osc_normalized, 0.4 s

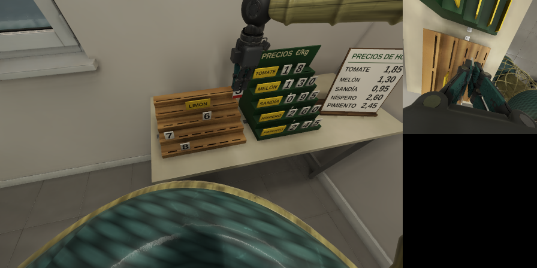R 625 36 266, -1 1 -100, -87 -50 1, 4. Base. Head 18 53. Camera 121 22 601, 57 19 -80, 31 -95 0

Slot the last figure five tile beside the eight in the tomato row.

[0.439, -0.413, 0.132, 0.000, 0.000, 0.000, 1.00, 0.000, 0.000, 0.000, 0.000, 0.000]
